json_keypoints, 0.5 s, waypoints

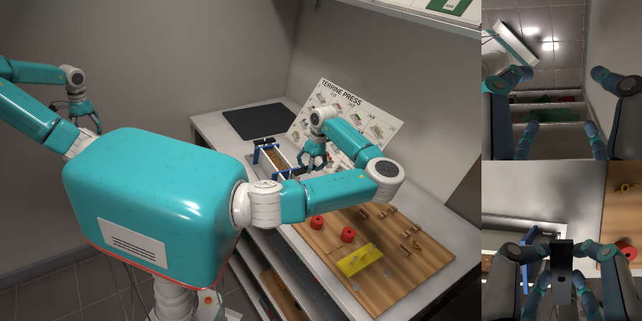R 446 -345 157, 1 0 -100, -100 -7 -1, 36, tips 0 -25 122, 24 0 122, 0 24 122, -25 0 122. L 250 504 189, 0 0 -100, -7 100 0, 89, tips 0 51 123, 51 0 123, 0 -51 123, -51 0 123. Base. Camera -441 -366 831, 74 25 -62, 36 -93 6
{"right": {"points": [444.8, -344.1, 276.5, 473.8, -342.7, 156.8, 417.8, -346.4, 156.3], "thumb": [0.0, -25.3, 122.1], "index": [24.2, 0.0, 121.8], "middle": [0.0, 24.2, 122.0], "ring": [-25.1, 0.0, 122.1]}, "left": {"points": [250.2, 503.8, 309.1, 246.2, 558.7, 189.3, 253.8, 449.8, 188.9], "thumb": [0.0, 51.4, 123.0], "index": [50.8, 0.0, 123.3], "middle": [0.0, -51.3, 123.2], "ring": [-51.2, 0.0, 123.2]}, "base": [0.0, 0.0, 0.000]}

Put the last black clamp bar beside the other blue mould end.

{"right": {"points": [444.7, -298.3, 275.0, 465.8, -298.6, 155.1, 424.5, -297.5, 155.0], "thumb": [0.0, -18.8, 119.9], "index": [15.5, 0.0, 118.7], "middle": [0.0, 14.0, 118.4], "ring": [-14.6, 0.0, 118.5]}, "left": {"points": [250.3, 504.0, 309.1, 246.2, 559.1, 189.3, 253.8, 449.6, 188.9], "thumb": [0.0, 51.8, 122.9], "index": [51.8, 0.0, 123.2], "middle": [0.0, -51.7, 123.1], "ring": [-51.7, 0.0, 123.1]}}
